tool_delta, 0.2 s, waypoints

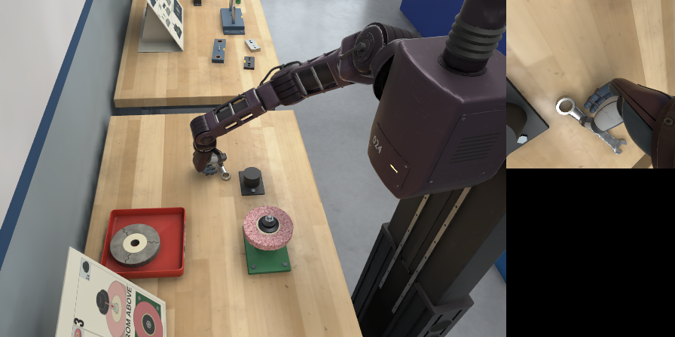R -67 920 920, 54 71 46, -72 67 -18, 14, tips 13 26 104, 18 52 105, 3 53 105, -11 54 102, -23 55 92. Base. Camera 940, 4 71 71, 100 -5 0

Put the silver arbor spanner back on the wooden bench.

R501505487500501501501t500499500i499501500m501501500r500501500l500499500 B500500500
